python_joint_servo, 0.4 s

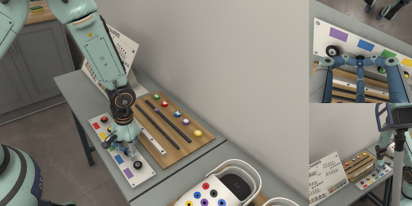R joints 3 31 126 1 16 -95, 366 -21 20, 0 0 -100, -2 100 0, 15, tips 0 -17 132, 13 7 133, -13 7 132. Torso joints 287. Base. Camera 240 -521 640, 33 71 -63, 90 -43 -2
arm.servo_j([0.053, 0.543, 2.205, 0.025, 0.274, -1.663])
arm.gripper.move(0.015)
arm.move_thumb(0.000, -0.017, 0.132)
arm.move_index(0.013, 0.007, 0.133)
arm.move_middle(-0.013, 0.007, 0.132)
torso.move(0.287)
base.move(0.000, 0.000, 0.000)

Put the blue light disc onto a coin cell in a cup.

arm.gripper.move(0.026)
arm.move_thumb(0.000, -0.023, 0.132)
arm.move_index(0.019, 0.011, 0.133)
arm.move_middle(-0.018, 0.010, 0.132)
